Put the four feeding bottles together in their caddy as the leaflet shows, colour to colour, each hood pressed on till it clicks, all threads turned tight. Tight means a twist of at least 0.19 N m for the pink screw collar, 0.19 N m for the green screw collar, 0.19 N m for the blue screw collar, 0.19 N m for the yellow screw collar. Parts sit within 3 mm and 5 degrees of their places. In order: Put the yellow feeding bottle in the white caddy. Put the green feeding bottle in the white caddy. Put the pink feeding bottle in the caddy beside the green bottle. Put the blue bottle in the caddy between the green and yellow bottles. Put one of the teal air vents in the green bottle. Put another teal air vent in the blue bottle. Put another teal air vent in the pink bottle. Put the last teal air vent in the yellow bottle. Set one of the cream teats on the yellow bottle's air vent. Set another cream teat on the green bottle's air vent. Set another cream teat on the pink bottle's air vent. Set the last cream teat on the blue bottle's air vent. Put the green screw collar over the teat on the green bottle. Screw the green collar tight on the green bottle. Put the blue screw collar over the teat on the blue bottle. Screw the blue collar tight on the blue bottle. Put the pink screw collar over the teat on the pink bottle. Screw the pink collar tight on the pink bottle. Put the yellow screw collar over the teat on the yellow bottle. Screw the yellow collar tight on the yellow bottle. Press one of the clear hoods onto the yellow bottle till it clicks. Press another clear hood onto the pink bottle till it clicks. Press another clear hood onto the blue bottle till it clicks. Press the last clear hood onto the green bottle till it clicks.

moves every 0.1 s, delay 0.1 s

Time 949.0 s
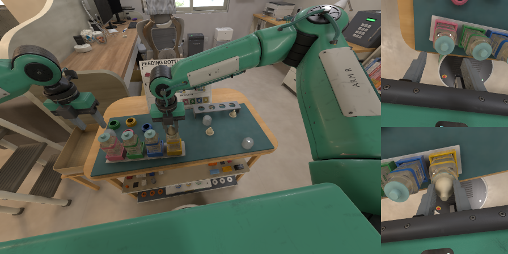C550 R484603334500600500599500511030e574523343 L416589328501600500599499511060e349545265

hold
R501499500
hold
hold
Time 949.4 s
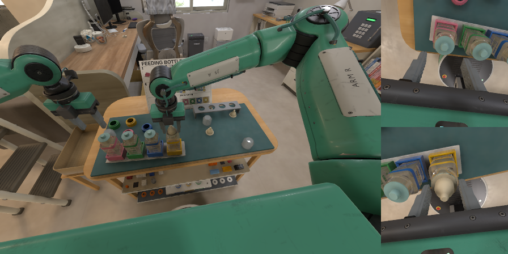C550 R484603334500600500599500511048e573523343 L416589328501600500599499511060e349545265

hold
R501497499
R501488499
R501478499e502489496
R501471499e503485494
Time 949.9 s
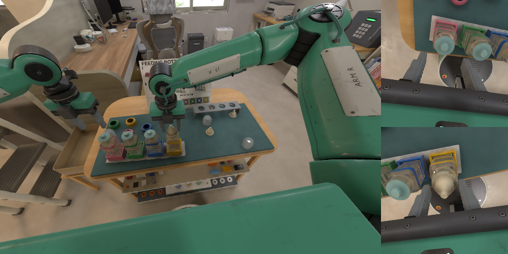C550 R484600334500600500599500511048e574522342 L416589328501600500599499511060e349545265

R503472501e505487494
R509481511
R516494524499499500500
R523507536498499500500
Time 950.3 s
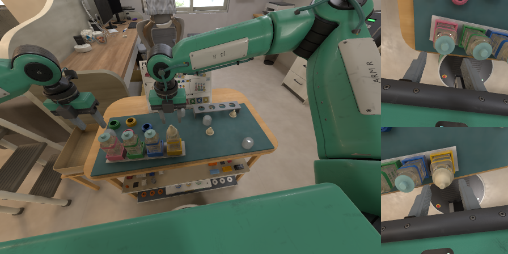C549 R486591338500600500599500511048e577517340 L416588328501600500599499511060e349545265

R528515544498499500500
R531519548498499500500e522520503
R531519549498499500500e519518502
R530519548498499499500
